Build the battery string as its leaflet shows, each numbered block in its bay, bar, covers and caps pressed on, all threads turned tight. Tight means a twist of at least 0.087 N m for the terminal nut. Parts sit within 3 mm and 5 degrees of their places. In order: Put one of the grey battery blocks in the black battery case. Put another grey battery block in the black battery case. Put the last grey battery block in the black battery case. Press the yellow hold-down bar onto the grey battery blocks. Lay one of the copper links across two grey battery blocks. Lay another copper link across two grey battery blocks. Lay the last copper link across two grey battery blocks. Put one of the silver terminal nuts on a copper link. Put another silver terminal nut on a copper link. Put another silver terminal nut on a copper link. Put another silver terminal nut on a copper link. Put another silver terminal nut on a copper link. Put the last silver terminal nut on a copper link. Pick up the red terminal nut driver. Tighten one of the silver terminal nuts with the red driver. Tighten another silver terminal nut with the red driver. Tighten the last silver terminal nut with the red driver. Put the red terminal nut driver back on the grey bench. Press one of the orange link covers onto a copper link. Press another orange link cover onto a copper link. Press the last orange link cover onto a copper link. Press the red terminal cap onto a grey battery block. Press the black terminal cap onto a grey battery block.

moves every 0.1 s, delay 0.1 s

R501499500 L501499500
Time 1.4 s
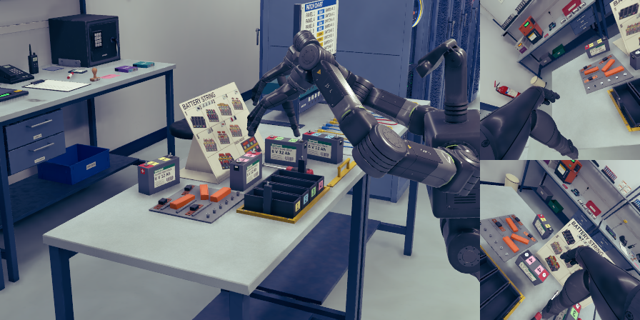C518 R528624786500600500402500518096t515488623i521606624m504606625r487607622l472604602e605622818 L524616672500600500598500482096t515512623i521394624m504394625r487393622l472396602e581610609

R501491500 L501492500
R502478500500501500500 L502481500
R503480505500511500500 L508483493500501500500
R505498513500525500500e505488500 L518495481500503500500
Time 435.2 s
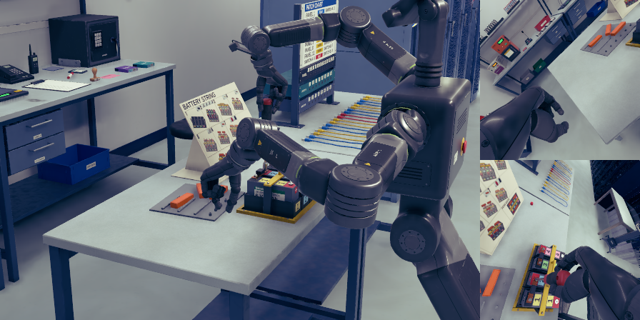C518 R521617743486598486576520562027t516527625i522567628m503569629r490540566l478539560e585557750 L491644609500600500581500441006t516468624i516438626m506457574r490460566l478461559e552606529

hold
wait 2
R501500501500500500500
hold
hold
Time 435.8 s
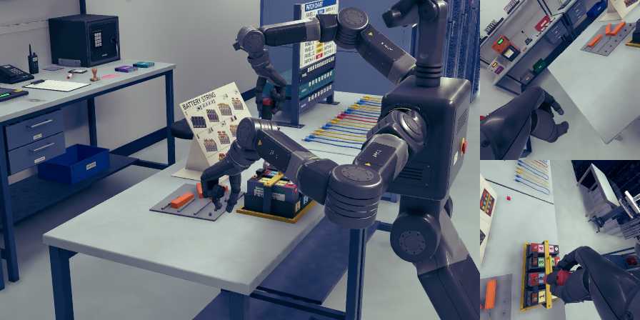C518 R521617743483598488586520547027t516527625i522567628m503569629r490540566l478539560e583558749 L491644609500600500581500441006t516468624i516438626m506457574r490460566l478461559e552606529

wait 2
Rt499501499i500496499m500495498
Rt500501500i500499500m500499500
R501500501500499500500t501500500i500501500m500501500
Rt500501500i499503500m500503500
R501500501500499500500t500499500i499503500m500503500
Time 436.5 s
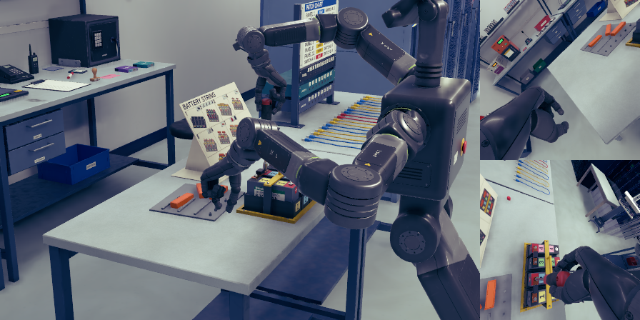C518 R521618743483598488586520547030t516524625i522567628m502569629r490540566l478539560e583558749 L491644609500600500581500441006t516468624i516438626m506457574r490460566l478461559e552606529

R501500501500498500500t500498500i499503500m500503500
R501499501500496500500t500494499i500508498m501505498
R501499501500494501500t499494499i501507498m502504497
R501499501500489501500t499497499i502503498m503502497
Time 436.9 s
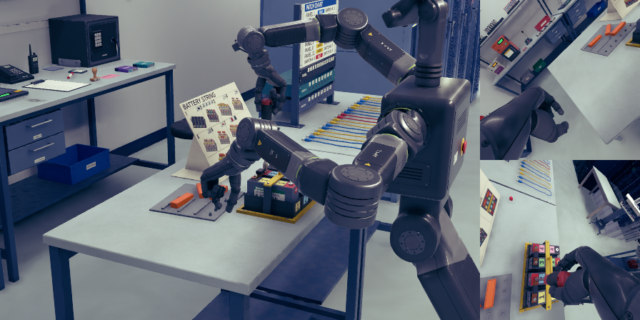C518 R521618743484598488584520550036t516522625i521572627m503573629r490540566l478539560e583558749 L491644609500600500581500441006t516468624i516438626m506457574r490460566l478461559e552606529

R501499501500482500500t499501499i502499499m502499498
R500499501500467501500t499502500m502498499
R499499501499452501500i501498500e516493511
R499498501499444501500
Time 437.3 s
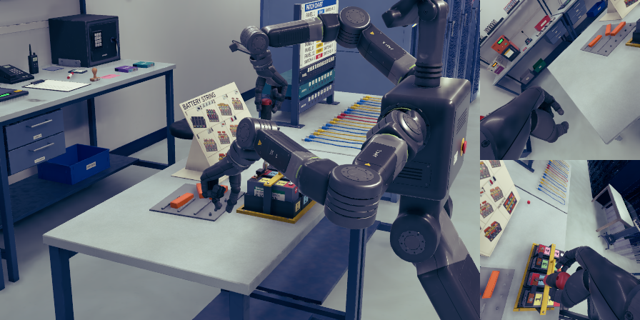C518 R521618743487598484567521572040t515520624i523575625m506574625r490540566l478539560e586558751 L491644609500600500581500441006t516468624i516438626m506457574r490460566l478461559e552606529

R500498501499444501500
R500499500499444501500e523503521
R499499499499443500500
R499499498499443500500e521509521
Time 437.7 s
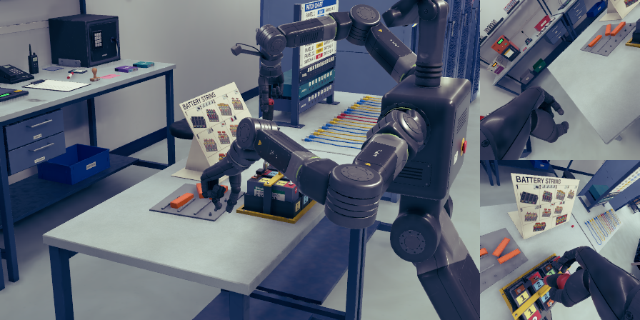C518 R521618743503597477494523597038t515520625i524573625m506574625r490540566l478539560e595557758 L491644609500600500581500441006t516468624i516438626m506457574r490460566l478461559e552606529

R499499498499443500500
R500499498499444500500
R501499498499443500500e514518518
R501499497499443499500
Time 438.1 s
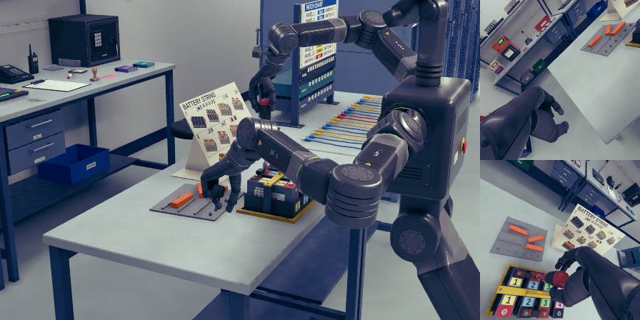C518 R520617742520597486424524561038t515520625i524573625m506574625r490540566l478539560e602563767 L491644609500600500581500441006t516468624i516438626m506457574r490460566l478461559e552606529

R501499497499443499500
R502500498500444499500e499520509
R503499498500443500500
R503499498500442500500
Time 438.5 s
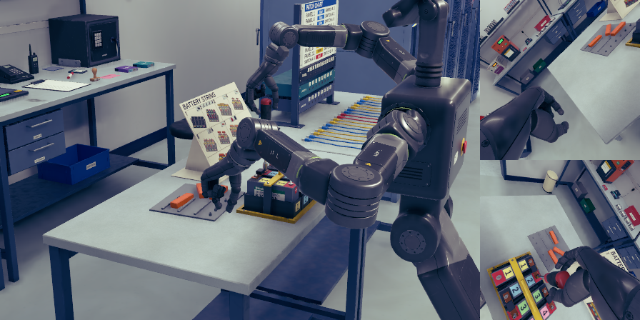C518 R521617741526597505405526486038t515520625i524573625m506574625r490540566l478539560e604571772 L491644609500600500581500441006t516468624i516438626m506457574r490460566l478461559e552606529

R504500499500443499500e484515497
R504500499501443499500e481510493
R504499499501443499500e478509490
R504499500501443500500e476507488
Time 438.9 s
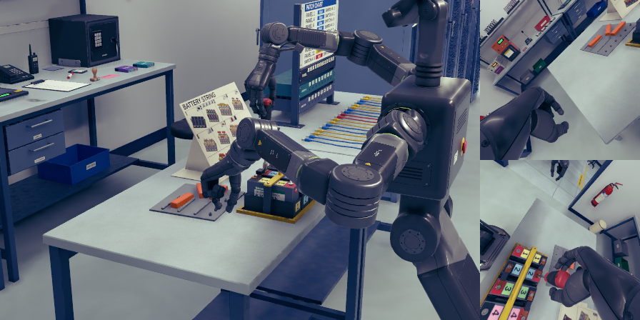C518 R522617741514596523447527420038t515520625i524573625m506574625r490540566l478539560e598577771 L491644609500600500581500441006t516468624i516438626m506457574r490460566l478461559e552606529

R504500501501444500500e478506487
R505499502501443500500e479504486
R505499503502444500500e481501486
R504500503502444501500e486495487
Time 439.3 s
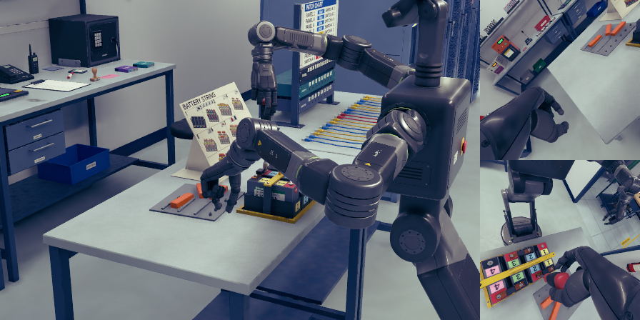C518 R522617741492596527523528407038t515520625i524573625m506574625r490540566l478539560e589580766 L491644609500600500581500441006t516468624i516438626m506457574r490460566l478461559e552606529

R504499503502443501500e491481486
R503499504501442501500e497470485
R503498504501446501500e500474488
R503499503501466500500e500488494
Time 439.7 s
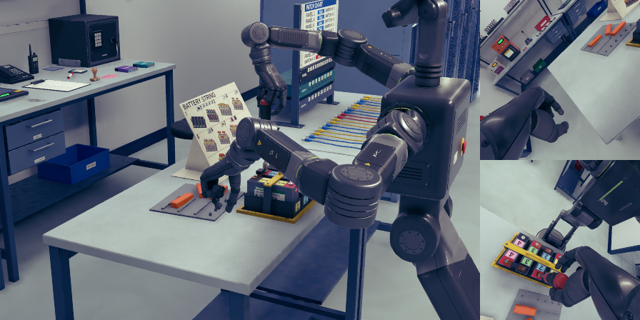C518 R522617742473595514583531454038t515520625i524573625m506574625r490540566l478539560e585573761 L491644609500600500581500441006t516468624i516438626m506457574r490460566l478461559e552606529

hold
hold
hold
R501499500500506500500t500503500i500497500m500497500
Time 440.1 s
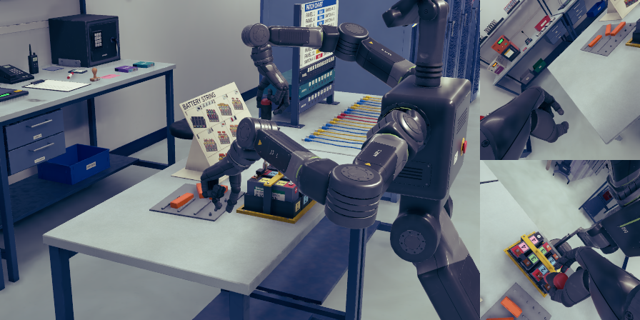C518 R523617742470595506593531481038t515520625i524573625m506574625r490540566l478539560e586570760 L491644609500600500581500441006t516468624i516438626m506457574r490460566l478461559e552606529

R501499499500514500500t500508500i500491500m500491500
R501499498500531501500t500506500i500494500m500494500e502499502
R500499497499548501500t501506499i499497499m500498499r500500499l500500499
R500499498499556500500t501511497i499497499m500497498r500500497l501500497e509497506
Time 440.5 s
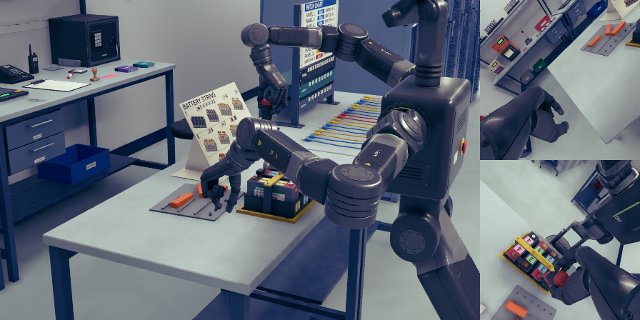C518 R522617742472595513587531461028t514524625i524567626m506568626r490540566l478539560e586570760 L491644609500600500581500441006t516468624i516438626m506457574r490460566l478461559e552606529

R499499499499558500500t502515496i499494498m500494497
R498499499500558500500t502513497r500500497l501501497e515493508
R498499498500558500500i499492498m499493498r500500497l501501497
R498499499500558501500e519489508
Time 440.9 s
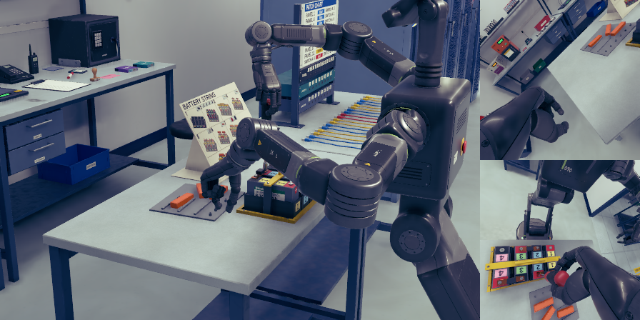C518 R522617741491595529530531410026t515527624i524568625m507568625r490540563l479539557e590569763 L491644609500600500581500441006t516468624i516438626m506457574r490460566l478461559e552606529

R498499500500558501500r500500497l500500498
R498499502500558501500t501513497r500501497l500500498e520484504
R498499503500559501500
R498499503500557500500i499494499r500501498l500501498e517477496
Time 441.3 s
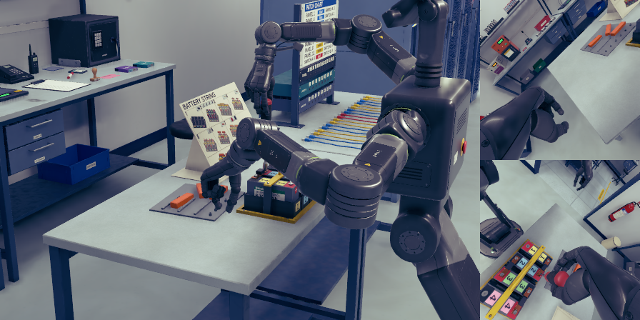C518 R521617741516595527452531418026t515527624i524567625m506568625r490540559l479540554e598564765 L491644609500600500581500441006t516468624i516438626m506457574r490460566l478461559e552606529

R498499503499558500500
R499499503500558500500e511471484
R500499504500558500500r500501499l500501499
R501499505500557500500
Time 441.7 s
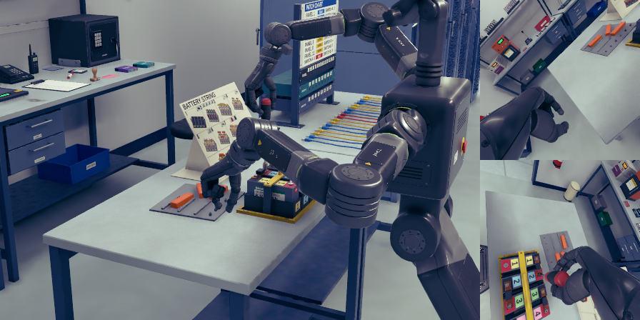C518 R521617741531595506407531481026t514527624i524567625m506568625r490541557l478541552e604554762 L491644609500600500581500441006t516468624i516438626m506457574r490460566l478461559e552606529

R502499505500556500500e498486486
R502499504500557499500r499501499e494501498
R503500504500558499500e489514507
R503500504500558500500e486518507
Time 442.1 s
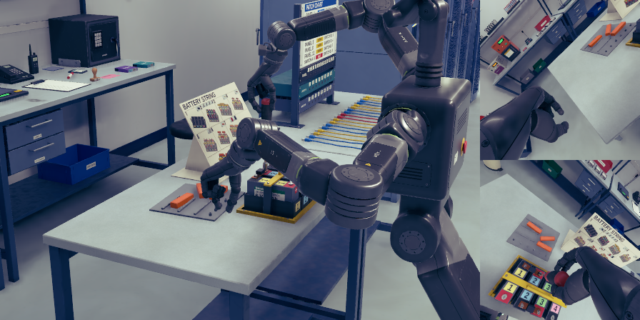C518 R521617742525595481423531556026t514527624i524567625m506568625r490542557l478542551e604548757 L491644609500600500581500441006t516468624i516438626m506457574r490460566l478461559e552606529

R504499504500558500500e484510498
R504499502500558499500e482506493
R505499500499558499500e481501488
R505500500499559499500e483499485
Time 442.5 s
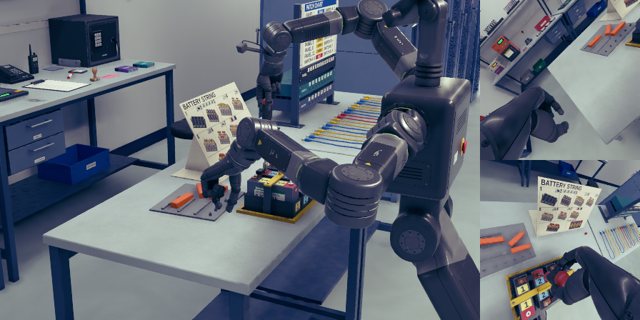C518 R521617743503595469489531595026t514527624i524567625m506568625r490542556l478542551e598552757 L491644609500600500581500441006t516468624i516438626m506457574r490460566l478461559e552606529

R505500500500558500500e484497484
R505499499500558500500e485499485
R505499499499555500500e487500488
R503500500499536500500
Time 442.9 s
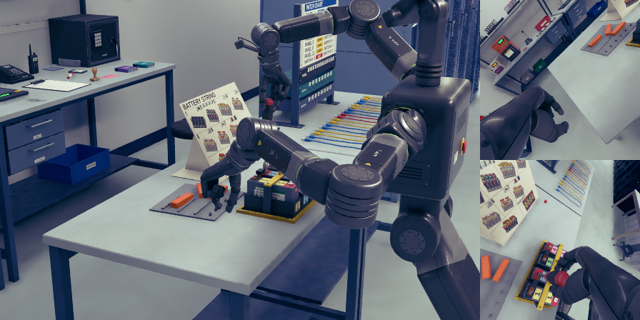C518 R522617742479595478564531570026t514527624i524567625m506568625r490542556l478542551e591552751 L491644609500600500581500441006t516468624i516438626m506457574r490460566l478461559e552606529

R502499501499514500500
R501499501
R501499501500500500500
hold
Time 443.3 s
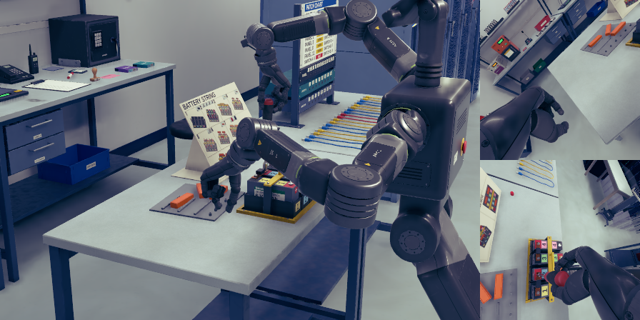C518 R522617742473595485584531545026t514527624i524567625m506568625r490542556l478542551e589552749 L491644609500600500581500441006t516468624i516438626m506457574r490460566l478461559e552606529

Rt502510498m500495499
R501499501500498500500t501504499i500498499m500498499
R501500501500495500500t500499500i500501500m500501500
R501500501499491500500t500499500
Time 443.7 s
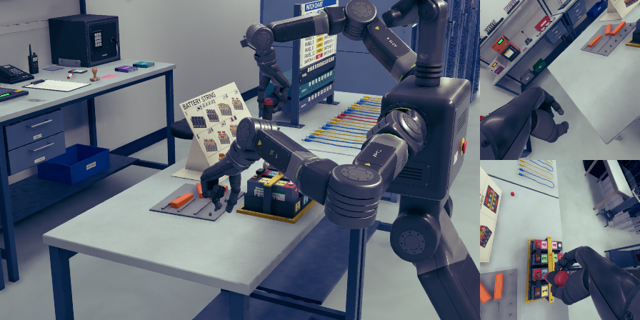C518 R522617742473595485583531546027t514526624i524567625m506568625r490542556l478542551e589552749 L491644609500600500581500441006t516468624i516438626m506457574r490460566l478461559e552606529

R501499501499485501500t500498500i500502500m500502500
R500499502500469501500t500498500i500503500m500503500
R498499502500453500500t500496500i500504500m500504500e510499509
R498499502500444500500r500499502l500499501
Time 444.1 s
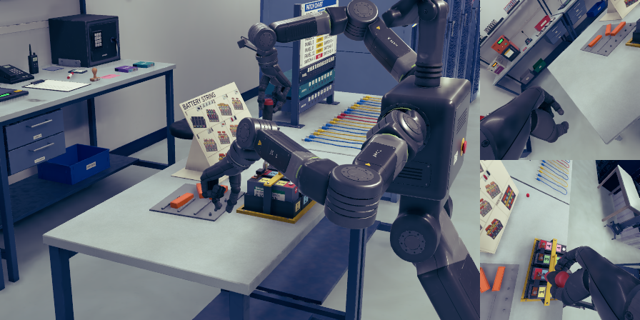C518 R522617742477595478569531566031t514524624i524570625m506570625r490542556l478542551e591552751 L491644609500600500581500441006t516468624i516438626m506457574r490460566l478461559e552606529

R497499501500442501500i500502500r501497503l500500503
R498500501500444501500r500498506l500499503e515505516
R498499500501443500500r500499504l501497504
R498499499501443500500r500499503l501498504
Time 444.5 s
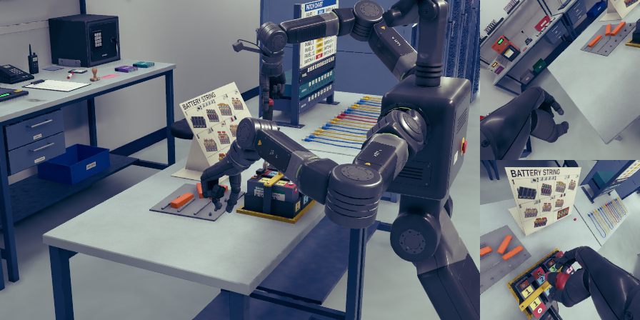C518 R521617742500595468499532595038t514521624i524573625m506573625r490540560l478541554e597554758 L491644609500600500581500441006t516468624i516438626m506457574r490460566l478461559e552606529

R498499498500442500500m501500500r500500502e513514518
R498499498500443501500r500500502
R499499497500443501500t501500500r500500502l500500502
R501500497500443500500r500500502e505518514
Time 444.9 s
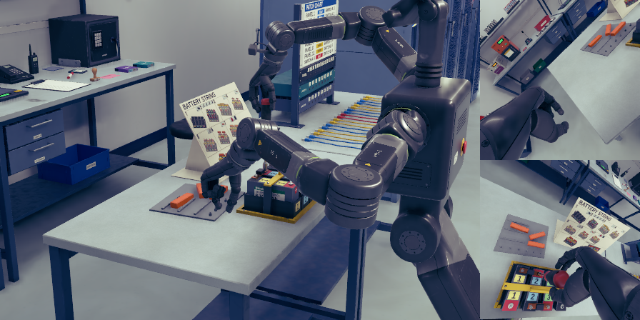C518 R521617742523595479429531563038t514521624i524573625m506573625r490540563l479539557e602559765 L491644609500600500581500441006t516468624i516438626m506457574r490460566l478461559e552606529

R501500498500442500500l500500502
R502499497500442501500r500501501
R502500498500442501500r500501501e494518506
R503500498500442500500
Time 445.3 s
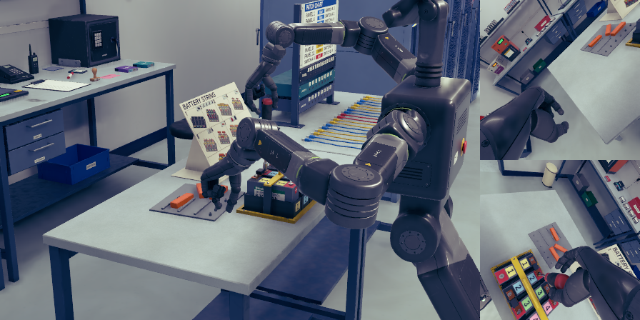C518 R521617741531595503405531490038t515521624i524573625m507573625r490540565l478539560e602568770 L491644609500600500581500441006t516468624i516438626m506457574r490460566l478461559e552606529

R504499498500443500500
R505500498500442500500e484515497
R505499500500442500500e483511494
R505499501500443500500e480509491
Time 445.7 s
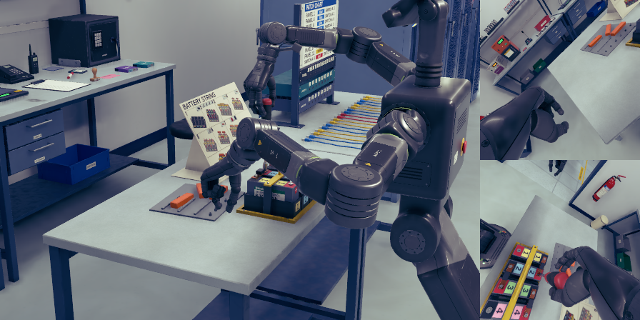C518 R521617741518595525445531423038t515521624i524573625m507573625r490540566l478539560e597574770 L491644609500600500581500441006t516468624i516438626m506457574r490460566l478461559e552606529

R505500501500442500500e482508490
R505500501500443500500e482506489
R504499502500444500500e483503488
R504499503500443500500e485501488
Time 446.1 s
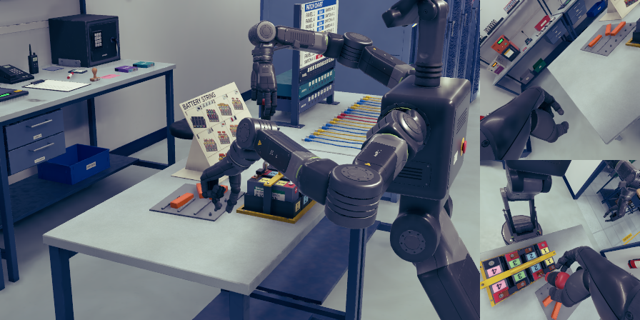C518 R522617741493595530520531407038t515521624i524573625m507573625r490540566l478539560e589578766 L491644609500600500581500441006t516468624i516438626m506457574r490460566l478461559e552606529

R504499504501442500500e490489487
R503499504501443500500e496476486
R503499504500446500500e499478489
R503499503500463500500
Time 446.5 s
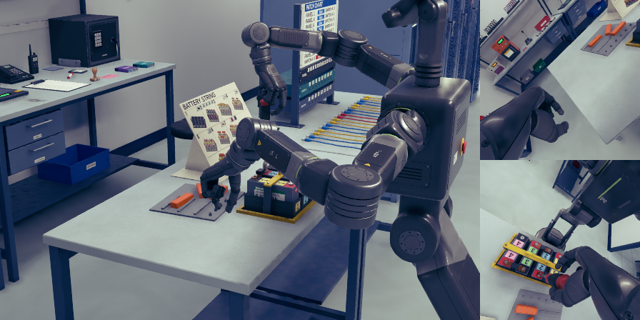C518 R522617742473595516582531452038t515521624i524573625m507573625r490540566l478539560e585574761 L491644609500600500581500441006t516468624i516438626m506457574r490460566l478461559e552606529

R502499502500485500500
hold
hold
hold
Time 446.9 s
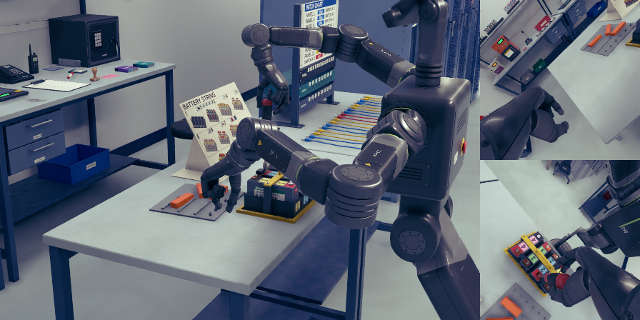C518 R523617742470595506593531481038t515521624i524573625m507573625r490540566l478539560e585571760 L491644609500600500581500441006t516468624i516438626m506457574r490460566l478461559e552606529

hold
hold
R501499500500506500500t500502500i500498500m500498500
R501499500500514500500t500508500i500492500m500493500
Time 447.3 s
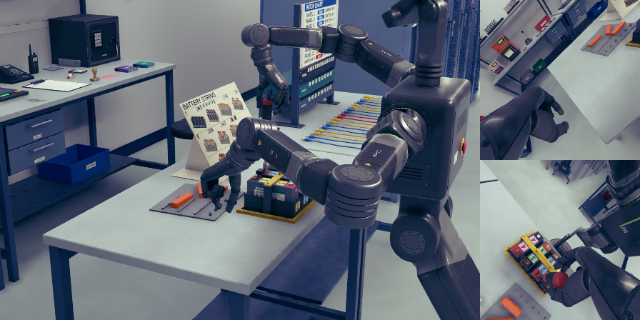C518 R522617742470595506593531480038t515521624i524573625m507573625r490540566l478539560e585571760 L491644609500600500581500441006t516468624i516438626m506457574r490460566l478461559e552606529

R501500499500531500500t500511500i500489500m500488500
R501500498500548500500t500505499i499498500m500498500l501500499e507499505
R500499498500557500500t501509498i499499499m499499499r500500497l501500498
R499499499500558501500t502516495i499498498m499497497l501500497e512495508
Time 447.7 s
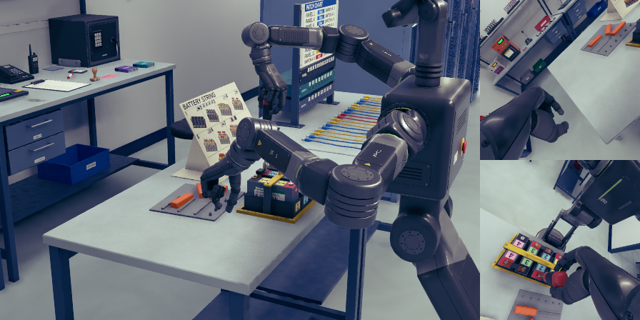C518 R522617741477595521571531437029t515524625i524568626m507568626r490540566l479539559e586571761 L491644609500600500581500441006t516468624i516438626m506457574r490460566l478461559e552606529

R498500499499558501500t502513496i499495498r500500497
R498499499499558501500t501514497i499492499m500492498r500500497l501500497e518492510
R497499500500558500500t501512497r500500497
R497499501500558500500i499492498r500500497l500500498e519486506
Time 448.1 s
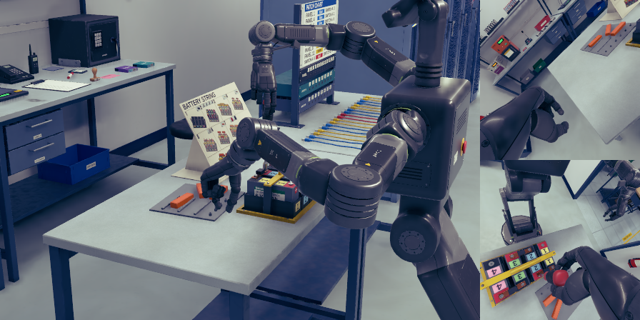C518 R522617741500595531500531405027t515527624i524568625m506569625r490540562l479539556e592569764 L491644609500600500581500441006t516468624i516438626m506457574r490460566l478461559e552606529

R497499502500558501500t501514497i499493498r500500497l500500498
R498499502500557501500e520481502
R499499503500558500500r500501497l500501498
R499499504500558500500e515475492
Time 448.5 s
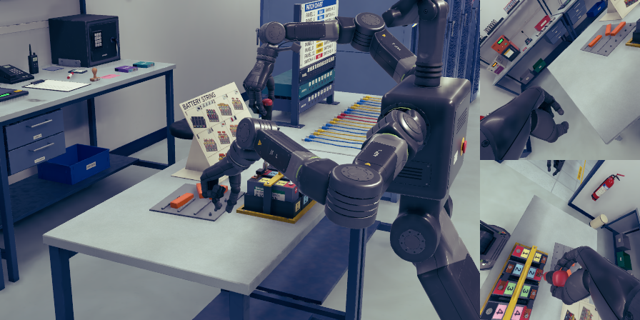C518 R521617741523595520429531437027t515526624i524567625m506569625r490540559l479539553e599563766 L491644609500600500581500441006t516468624i516438626m506457574r490460566l478461559e552606529

R499500504500558500500e511472486
R500500504501558500500r499501499l500501499e507471481
R501499504500558500500e503472478
R502500504500556500500e499484485
